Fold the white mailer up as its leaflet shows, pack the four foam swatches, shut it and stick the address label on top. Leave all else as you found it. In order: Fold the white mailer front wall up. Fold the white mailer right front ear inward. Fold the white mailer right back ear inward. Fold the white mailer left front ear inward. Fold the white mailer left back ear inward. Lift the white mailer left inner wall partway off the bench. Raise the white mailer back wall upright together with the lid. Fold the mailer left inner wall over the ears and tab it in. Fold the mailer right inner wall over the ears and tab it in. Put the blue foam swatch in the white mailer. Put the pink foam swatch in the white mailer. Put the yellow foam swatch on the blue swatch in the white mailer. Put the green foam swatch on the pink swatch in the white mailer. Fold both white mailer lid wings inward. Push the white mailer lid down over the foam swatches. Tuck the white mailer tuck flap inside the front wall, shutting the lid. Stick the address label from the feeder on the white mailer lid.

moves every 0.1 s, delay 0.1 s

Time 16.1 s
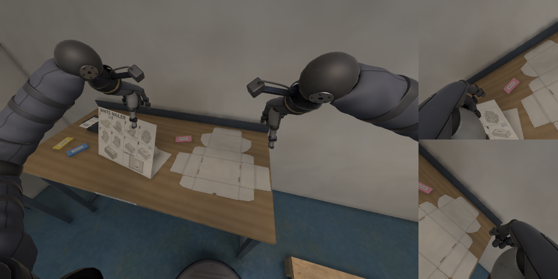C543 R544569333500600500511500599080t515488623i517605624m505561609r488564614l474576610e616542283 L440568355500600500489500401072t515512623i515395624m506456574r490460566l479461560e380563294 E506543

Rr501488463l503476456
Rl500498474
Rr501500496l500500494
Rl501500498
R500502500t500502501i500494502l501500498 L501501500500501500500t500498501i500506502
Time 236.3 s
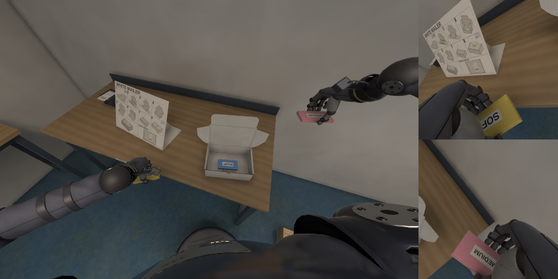C551 R596585345500600500498500600049t515513625i521579625m504577626r487576622l473575609e630521249 L432643316500600500518500402049t515488624i521424626m504424625r488424621l472427609e369584247 E488552

B500500430
B500500435
B500500441
B500500447
Lt501499500 B500500453
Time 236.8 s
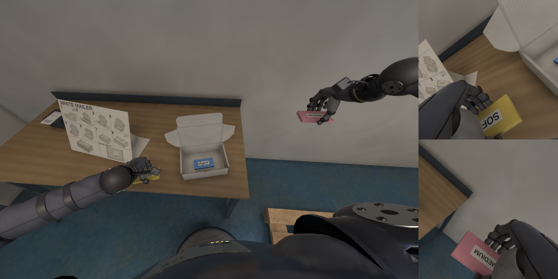C551 R596585346500600500498500600049t515513625i521579625m504577626r487576622l473575609e630521247 L432643316500600500518500402049t515488624i521424626m504424625r488424621l472427609e370584250 E488552

B500500460
R499500500 L499500499 B500500467
Lt500499500 B500500475
B500500483
R498499501 L499500500 B500500492
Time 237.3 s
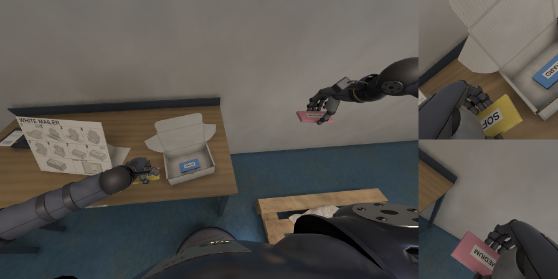C551 R596585346500600500498500600049t515513625i521579625m504577626r487576622l473575609e630521248 L432643316500600500518500402049t516488625i521424626m504424625r488424621l472427609e369584247 E488552

hold
L499500500
Lt499498500
hold
hold
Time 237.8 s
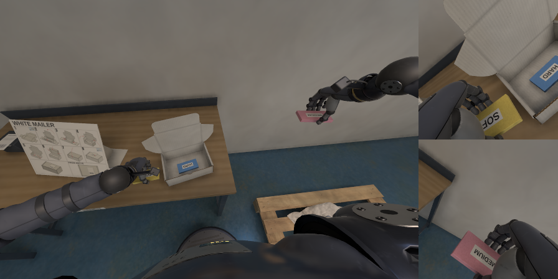C551 R596585346501600500498500600049t515513625i521579625m504577626r487576622l473575609e630521249 L432643316500600500518500402049t515488625i521424626m504424625r488424621l472427609e369583247 E488552

R480516499500497500500 L516501511500498500500
R459532499500494500500 L532503522500497500500t500499500
R450540500500493500500 L540504527500497500500
R451540501500494500500 L539504528500497500500
R451538499500494501500 L539503526500496500500e535517538
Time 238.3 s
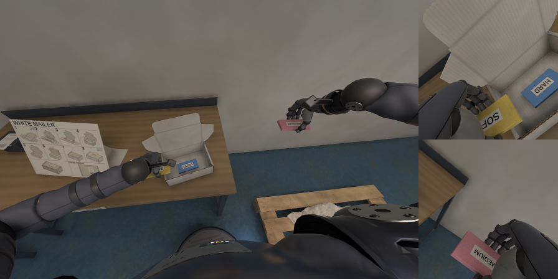C551 R577600345501600500489500599049t515513625i521579625m504577626r487576622l473575609e633537261 L447644326500600500523500403049t515488625i521424626m504424625r488424621l472427609e381594261 E488552

R451537497500493501500 L539502525500496500500e536513537
R451537497500493500500 L538503525500496500500e538512533
R451538498500493500500 L537505525500497500500e539512529
R450538499500493500500e471565525 L534513523501497500500e537511522
R450538499500493500500 L528523519501497500500e533512514
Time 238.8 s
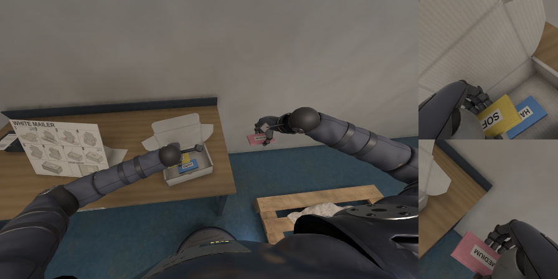C551 R550620345500600500477500597049t515513625i521579625m504577626r487576622l473575609e624579277 L467648339500600500529500404049t515488625i521424626m504424625r488424621l472427609e402600278 E488552

R450537498500493500500 L517533510e522513504
R453535497500494501500 L506538503e512513496
R470522498500496501500 L500533500e505510493
L499524499
R500500500501500500500 L500518499
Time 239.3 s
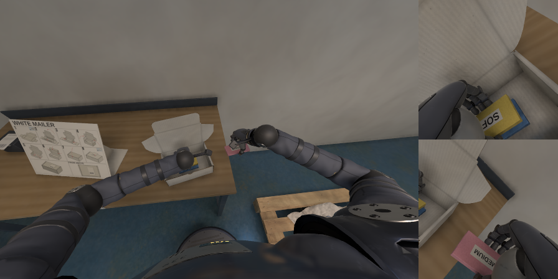C551 R532634345500600500468500595049t515513625i521579625m504577626r487576622l473575609e612596283 L471664342500600500531500405049t515488625i521424626m504424625r488424621l472427609e410606278 E488552

L501516499
L500511500t500499500
Lt500501500i500499500m500499500r500499500l500499500
Lt500503500i500497500m500497500r500497500l500497500
Lt500504500i500496500m500496500r500496500l500496500
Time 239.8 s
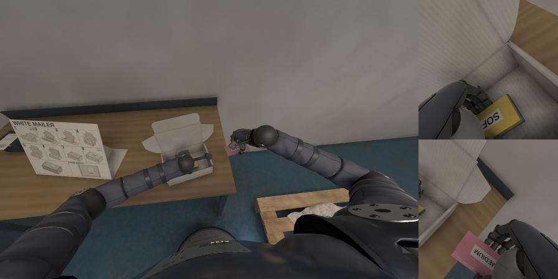C551 R532634345500600500469500595049t515513625i521579625m504577626r487576622l473575609e611596283 L471669342500600500531500405051t515489625i521423626m504422625r488423621l472426609e410608277 E488552

Lt500505500i500494500m500494500r500494500l500494500
Li500492500m500492500r500492500l500487500
Lm500494500
hold
hold
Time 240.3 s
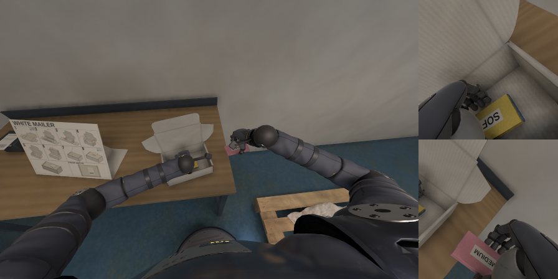C551 R532634345500600500469500595049t515513625i521579625m504577626r487576622l473575609e611596283 L471669342500600500531500405065t515494625i521414626m504414625r488414621l472411609e410608277 E488552

L500496500t500502500i500498500m500498500r500497500l500498499
L500476500
L499455499t500502500i500497500m500497500r500497500l500497499e490485509
L494447496l501500500e485481509
L488452491e481483503
L474467481l501500500e471488490
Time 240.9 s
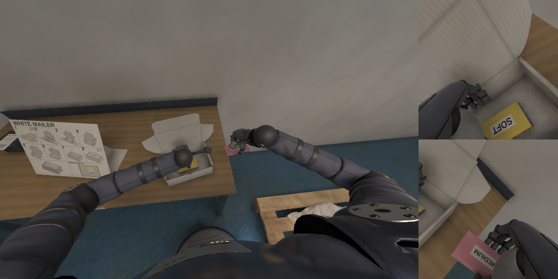C551 R532634345500600500469500595049t515513625i521579625m504577626r487576622l473575609e611596283 L470651341500600501531501405070t515496625i521410626m504410625r488410621l473409608e404601279 E488552

L462482472l500498500e461490476
L455491468e457489467
L455494467e458486464
L456495467e459483461
L459495469
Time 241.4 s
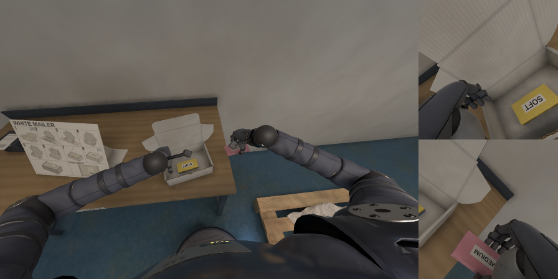C551 R532634345500600500469500595049t515513625i521579625m504577626r487576622l473575609e612596283 L449643326500600501531501405070t515496625i521410626m504410625r488410621l473409609e382594263 E488552

L474496481
hold
hold
hold
hold
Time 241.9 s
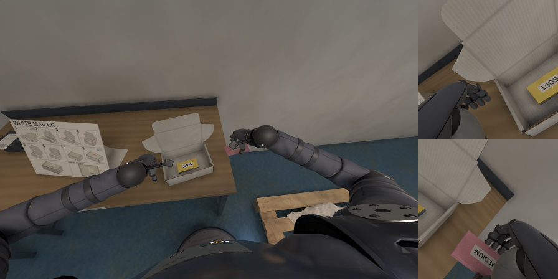C551 R532634345500600500469500595049t515513625i521579625m504577626r487576622l473575609e611596283 L439641320500600500531500405070t515496625i521410626m504410625r488410621l473410609e376591256 E488552

hold
R499500498 L499500499
R500500498 L499500499
hold
hold
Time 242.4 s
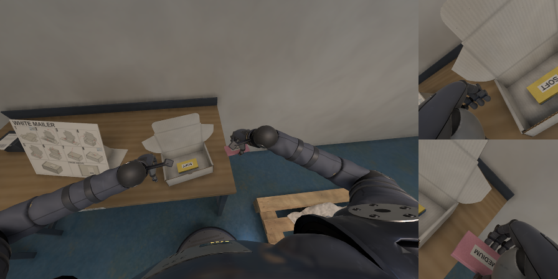C551 R532634344500600500469500595049t515513625i521579625m504577626r487576622l473575609e612596283 L439641320500600500531500405070t515496625i521410626m504410625r488410621l473410609e376591256 E488552

hold
R475504498499499500500 L485499482492502498500
R450509497 L469499464484504495500
R437510496500498500500 L462499457482505494500
R437509496 L462500457482505494500
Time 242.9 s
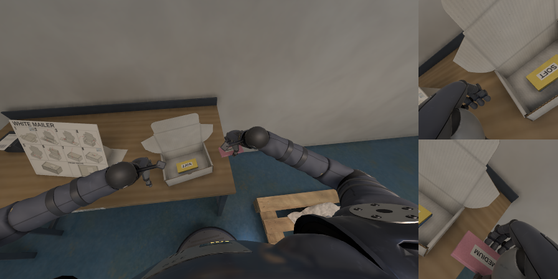C551 R519637344500600499468500595049t515513625i521579625m504577626r487576622l473575609e596606289 L431641309503599485527485405070t515496625i521410626m504410625r488410621l473410609e367581244 E488552

R440510496500498500500 L465502456483505495500
R442511497500498500500e447515516 L470505455485505496500
R442510497500498500500e447511514 L474513454489503497500
R441511496e447509510 L478521454493502498500
R443517496500498500500 L481527453496501499500
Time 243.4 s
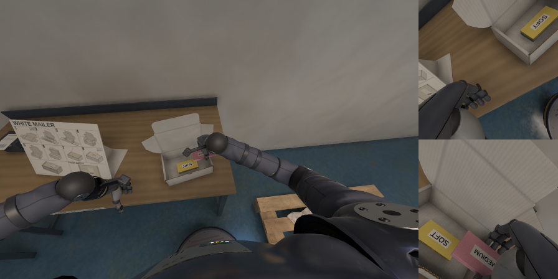C551 R486642342500600499464501593049t515513625i521579625m504577626r487576622l473575609e568614297 L414645284508591460518459410070t515496625i521410626m504410625r488410621l473410609e360565224 E488552

R450524497 L484529453
R469535498 L486530454
R488542499 L488528457
R499536499 L493517473
R502524500
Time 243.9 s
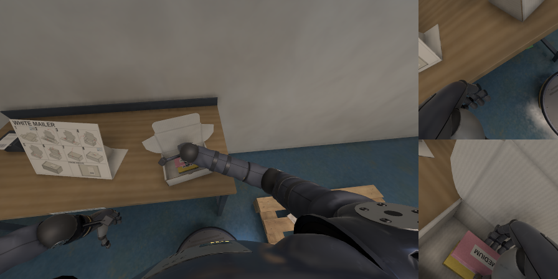C551 R469659342501600499463501593049t515513625i521579625m504577626r487576622l473575609e555618294 L406660261509590458517457411070t515496625i521410626m504410625r488410621l473410609e361556214 E488552

R501517500 L500500500
R501514501
R500508500
hold
hold
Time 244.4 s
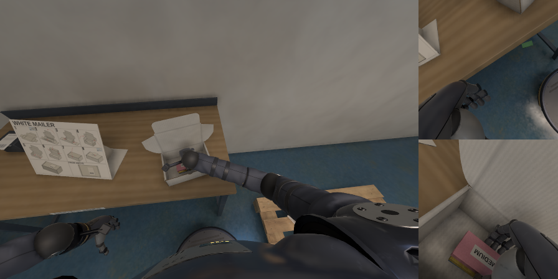C551 R469666341500600499463501593049t515513625i521579625m504577626r487576622l473575609e555620293 L406660260509590458517457411070t515496625i521410626m504410625r488410621l473410609e361556214 E488552

R501500500 L500500500
hold
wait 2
R501501501
hold
hold
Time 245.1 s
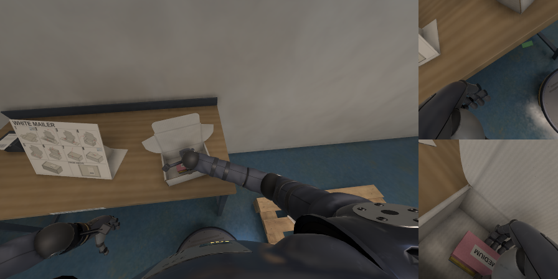C551 R469666342500600499463501593049t515513625i521579625m504577626r487576622l473575609e555620293 L406660260509590458517457411070t515496625i521410626m504410625r488410621l473410609e360556214 E488552

hold
Rt500501500m500500499
Rt500501500m500499500
Rt500498500i500502500m500502500r500502500l500502500
Rt500497500i500503500m500503500r500503500l500503500
Rt500495500i500505500m500505500r500505500l500505500
Rt500494500i500506500m500508500r500510500l500511500
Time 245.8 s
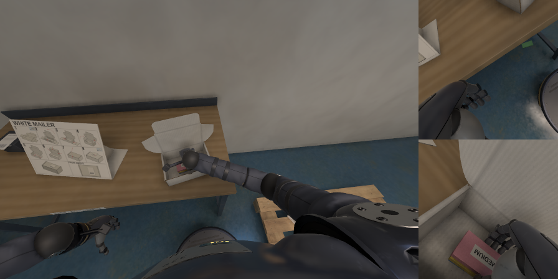C551 R469666342500600499463501593054t515511625i521581625m504579625r487578622l473578609e555620293 L406660260509590458517457411070t515496625i521410626m504410625r488410621l473410609e360556214 E488552

Rt500496500l500510500
hold
Rl500502500
hold
R500486500e502496507
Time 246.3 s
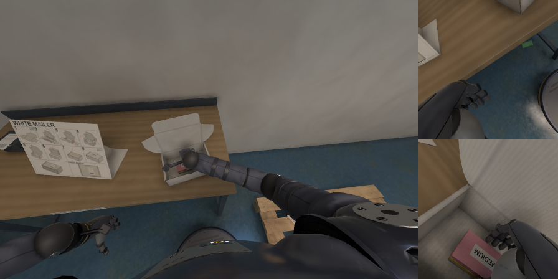C551 R469666342500600499463501593065t515507625i521586625m504586625r487587622l473589609e555620293 L406660260509590458517457411070t515496625i521410626m504410625r488410621l473410609e360556214 E488552

R500461500e502491513
R505445500e505489515
R515443500e511488514
R530454500
R546470501
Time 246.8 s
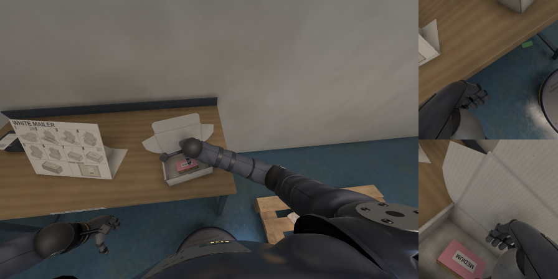C551 R473644342500600500463500593065t515507625i521586625m504586625r487587622l473589609e558616298 L406660260509590458517457411070t515496625i521410626m504410625r488410621l473410609e361556214 E488552

R558483501
R562487501
R561488500t500496500i500504500m500504500r500504500l500504499e557485490
R559487499497501499500e554480490
R558484499494502498500
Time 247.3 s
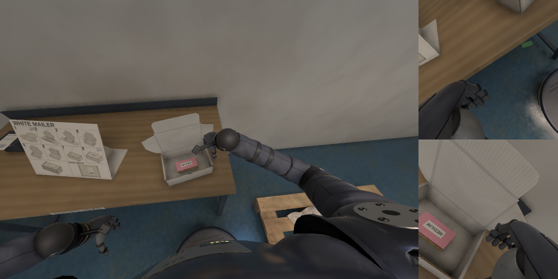C551 R507634341500600498463502593070t515504625i521589625m504589625r487590622l472592608e590608294 L406660260509590458517457411070t515496625i521410626m504410625r488410621l473410609e360556214 E488552

R558482499492503497500
R558481498490504497500
R557480498489505497500
R557479498489505496500
R557480498490505496500
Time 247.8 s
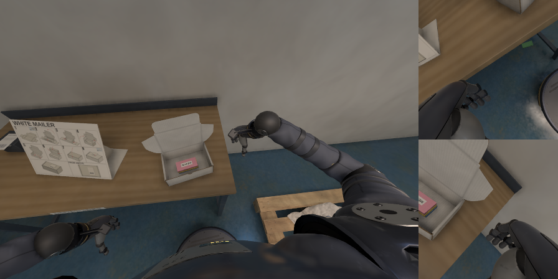C551 R538623339504598481471520594072t515503625i521590625m504590625r487591622l472593608e611592287 L406660260509590458517457411070t515496625i521410626m504410625r488410621l473410609e360556214 E488552

R557480498490505496500
R557480497489505497500
R557480497489505497500
R558480498489504496500
R544484499492503497500
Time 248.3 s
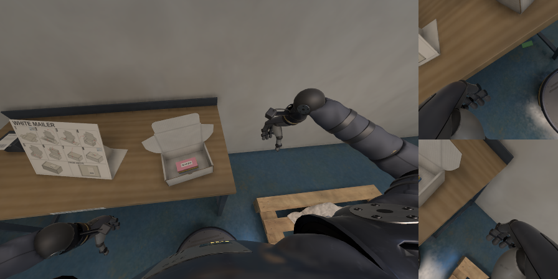C551 R566614337507593464480537591072t515503625i521590625m504590625r487591622l472593608e624576279 L406660260509590458517457411070t515496625i521410626m504410625r488410621l473410609e360556214 E488552

R521492499496502499500
hold
hold
hold
hold
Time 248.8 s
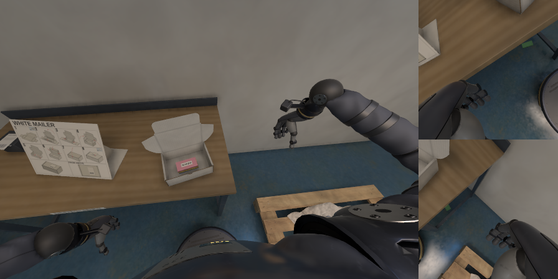C551 R575610336508591458483542589072t515503625i521590625m504590625r487591622l472593608e628568275 L406660260509590458517457411070t515496625i521410626m504410625r488410621l473410609e361556214 E488552

hold
R500501499
hold
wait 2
R500501500 L500501500
R500503500 L500503500
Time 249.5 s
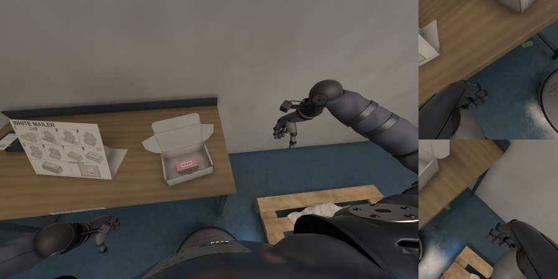C551 R575611336508591458483542589072t515503625i521590625m504590625r487591622l472593608e628568275 L406660260508590458517457411070t515496625i521410626m504410625r488410621l473410609e360556214 E488552

R500506500e500505501 L500506500e500506500
R500510500e500510501 L500509500e500510500
R500513500e500514501 L500513500e500513499
R500515500e500516501 L500515500e500516500
R500518500e500519501 L500519500e500519500
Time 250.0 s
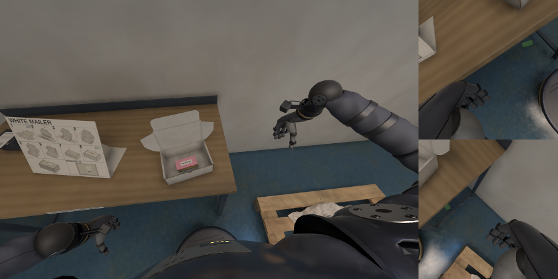C551 R575611336508591458483542589072t515503625i521590625m504590625r487591622l472593608e628567275 L406660260509590458517457411070t515496625i521410626m504410625r488410621l473410609e360556214 E488552

R500521500e500521500 L500521500e500522500
R501525500e500523500 L500525500e500524501
R501527500e500523499 L500527499e500526502
R500527500e500523500 L500526500e500525501
R500524500e500523500 L501524500e500524500
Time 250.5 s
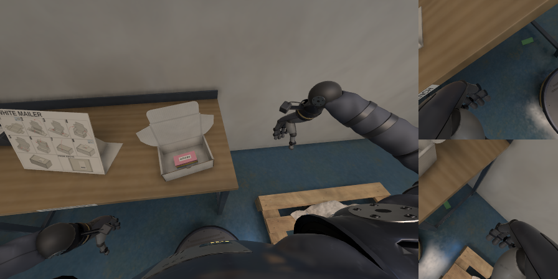C551 R575612336508590458483543589072t515503625i521590625m504590625r487591622l472593608e629567275 L406662260508590458517457411070t515496625i521410626m504410625r488410621l473410609e360557214 E488552

R500523500e500523500 L500523500e500524500
R500523500e500523500 L500524500e500524500
R500523500e499523501 L500523500e500523500
R500522500e499523501 L500522500e500522500
R500522500e500522500 L500522500e500522500
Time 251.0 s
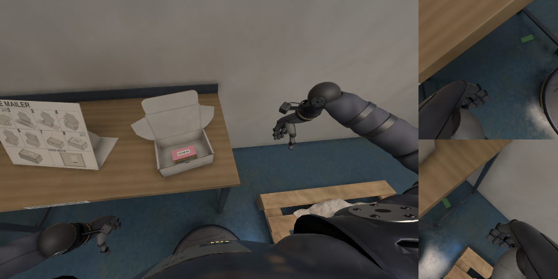C551 R575612336508591458483543589072t515503625i521590625m504590625r487591622l472593608e628568275 L406662260509590458517457411070t515496625i521410626m504410625r488410621l473410609e360557214 E488552

R500521500e500522501 L500521500e500521500
R500521500e500522501 L500521500e500521500
R500522499e500523500 L500522500e500522500
R500523499e500523500 L500523500e500524500
R500524500e500523501 L500523500e500524500
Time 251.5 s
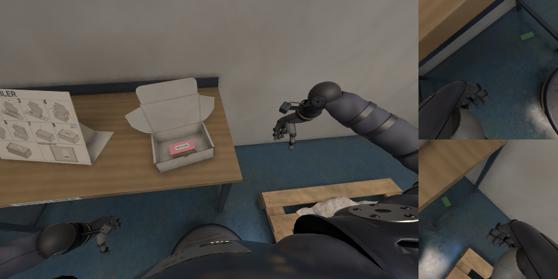C551 R575612336508591458483543589072t515503625i521590625m504590625r487591622l472593608e629568275 L406662260508590458517457411070t515496625i521410626m504410625r488410621l473410609e360557215 E488552

R500524500e499523501 L500524499e500524500
R500522500e499523501 L500522500e500523500
R500522500e500523501 L500522500e500522500
R500522500e500523501 L500523500e500523500
R500523500e500523501 L500524500e500524500
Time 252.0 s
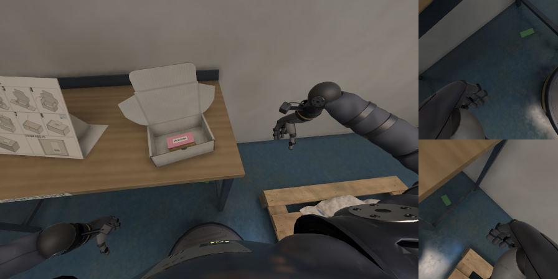C551 R575612336508591458483542589072t515503625i521590625m504590625r487591622l472593608e628568275 L406662260508590458517457411070t515496625i521410626m504410625r488410621l473410609e360557214 E488552

R500523500e500523501 L500523500e500523500
R500523500e500523500 L500523500e500523500
R500523500e500523500 L500522500e500523500
R500523500e500523501 L500522500e500523500
R500522500e500523501 L500522500e500522500
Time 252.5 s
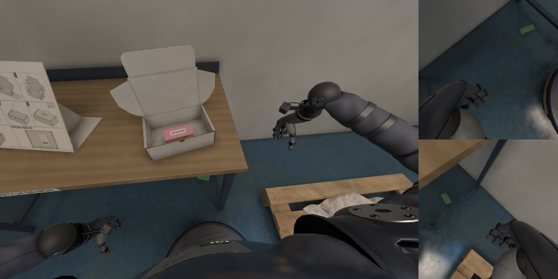C551 R575612336508591458483542589072t515503625i521590625m504590625r487591622l472593608e628568275 L406662260508590458517457411070t515496625i521410626m504410625r488410621l473410609e360557214 E488552

R500523500e500523500 L500523500e500523500
R500523500e500523500 L500523500e500524500
R500523500e500523500 L500524499e500524500
R500522500e500523500 L500523500e500523500
R500523500e500523500 L500522500e500523500
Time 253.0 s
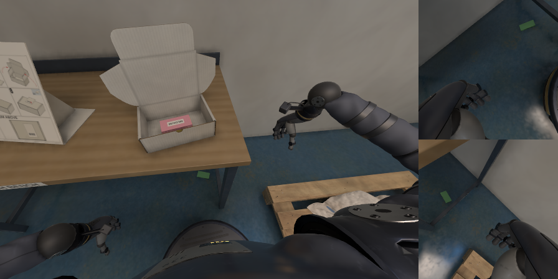C551 R575612336508591458483542589072t515503625i521590625m504590625r487591622l472593608e628568275 L406662260509590458517457411070t515496625i521410626m504410625r488410621l473410609e360557214 E488552

R500523500e500523500 L500522500e500522500
R500522500e500522500 L500521500e500522500
R500521500e500522500 L500522501e500522500
R500521500e500522500 L500521500e500522500
R500519499e500522501 L500519499e500520499
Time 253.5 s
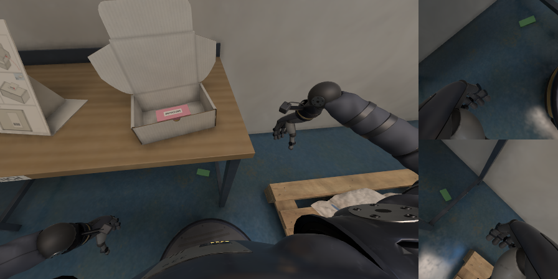C551 R575612336508591458483542589072t515503625i521590625m504590625r487591622l472593608e628566275 L406662260509590458517457411070t515496625i521410626m504410625r488410621l473410609e360556214 E488552

R500516499e500521501 L500516500e500518498
R500512500e500516501 L500513500e500514499
R500509500e499510501 L500509500e500510500
R500506500 L500506500e500506501
hold
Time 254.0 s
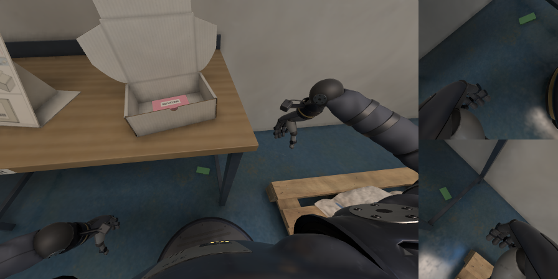C551 R575610336508591458483542589072t515503625i521590625m504590625r487591622l472593608e628567275 L406660260509590458517457411070t515496625i521410626m504410625r488410621l473410609e360556214 E488552

hold
hold
R500501500
R500503500 L500502500
R500505500e500505500 L500505500e500505500
R500508500e500509501 L500508500e500509499
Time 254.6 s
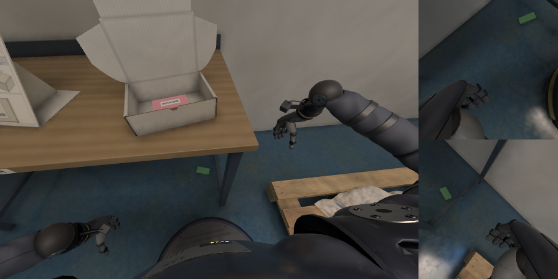C551 R575611336508591458483542589072t515503625i521590625m504590625r487591622l472593608e628567275 L406661260508590458517457411070t515496625i521410626m504410625r488410621l473410609e360556214 E488552

R500511500e500513501 L500511500e500512499
R500514500e500515500 L500514500e500514500
R500518500e500518500 L500518500e500517500
R500521500e500521500 L500521500e500521500
R500524500e500523500 L500524500e500523500
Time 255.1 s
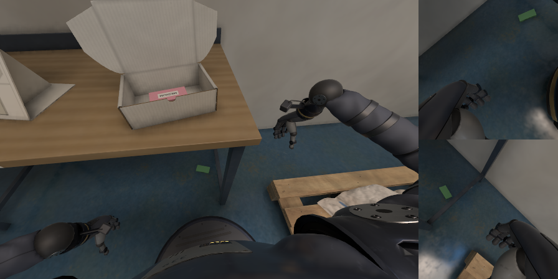C551 R575611336508591458483542589072t515503625i521590625m504590625r487591622l472593608e628566275 L406660260509590458517457411070t515496625i521410626m504410625r488410621l473410609e360555214 E488552

R500526500e500523500 L500526500e500525501
R500528500e500524499 L500528500e500527502
R500526500e500524500 L500526500e500525501
R500524500e500523500 L500524500e500524500
R500523500e500523500 L500523500e500523500
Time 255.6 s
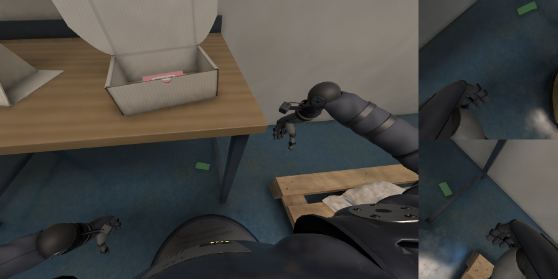C551 R575612336508591458483543589072t515503625i521590625m504590625r487591622l472593608e628568275 L406662260508590458517457411070t515496625i521410626m504410625r488410621l473410609e360557214 E488552

R500523500e500522500 L500523499e500523500
R500522500e500522500 L500522501e500523500
R500522500e500523500 L500522500e500523500
R500522500e500523500 L500522500e500523500
R500523500e500523500 L500523500e500523500
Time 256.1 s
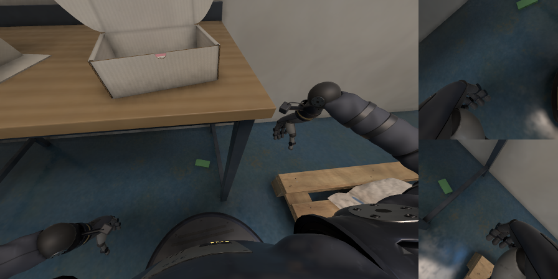C551 R575612336508591458483542589072t515503625i521590625m504590625r487591622l472593608e628568275 L406662260508590458517457411070t515496625i521410626m504410625r488410621l473410609e360557214 E488552

R500523500e500523500 L500523500e500523500
R500523500e500523500 L500523500e500523500
R500522500e500523500 L500522500e500522500
R500522500e500522500 L500522500e500522500
R500523500e500522500 L500523500e500523500
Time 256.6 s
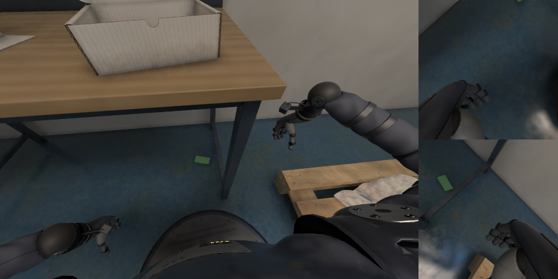C551 R575612336508591458483542589072t515503625i521590625m504590625r487591622l472593608e628566275 L406662260509590458517457411070t515496625i521410626m504410625r488410621l473410609e360556214 E488552

R500522500e500523500 L500522500e500522500
R500522500e500522500 L500522500e500522500
R500521500e500522500 L500521500e500522499
R500521500e500523500 L500522500e500522500
R500522500e500522500 L500522499e500522500
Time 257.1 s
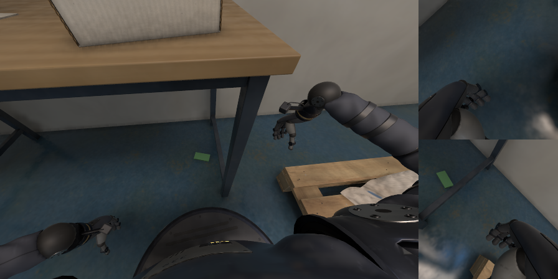C551 R575612336508591458483542589072t515503625i521590625m504590625r487591622l472593608e628568275 L406662260509590458517457411070t515496625i521410626m504410625r488410621l473410609e360557214 E488552

R500523499e500522500 L500523500e500523500
R500522500e500522500 L500523500e500523500
R500522500e500522500 L500522500e500522500
R500522500e500522500 L500521500e500521500
R500521500e500522500 L500521500e500521500
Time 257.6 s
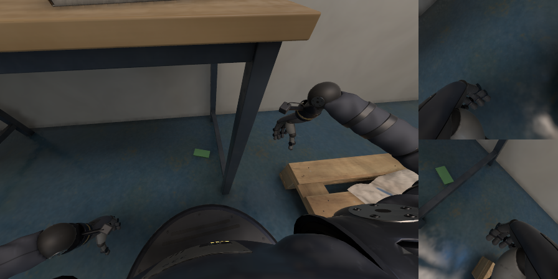C551 R575612336508591458483542589072t515503625i521590625m504590625r487591622l472593608e628568275 L406662260509590458517457411070t515496625i521410626m504410625r488410621l473410609e360557214 E488552

R500521500e500521501 L500521500e500521500
R500522500e500522500 L500522500e500522500
R500522500e500522500 L500521500e500522500
R500522500e500522500 L500522500e500522500
R500522500e500522500 L500522500e500522500
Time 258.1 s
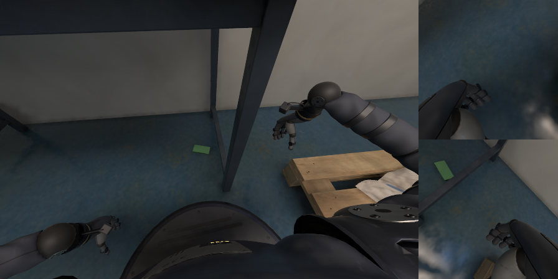C551 R575612336508591458483542589072t515503625i521590625m504590625r487591622l472593608e628568275 L406662260508590458517457411070t515496625i521410626m504410625r488410621l473410609e360557214 E488552

R500522500e500522500 L500522500e500522500
R500521500e500522501 L500521500e500522500
R500519500e500522501 L500519500e500520499
R500516500e500521501 L500516500e500518498
R500512500e500516501 L500513500e500514499
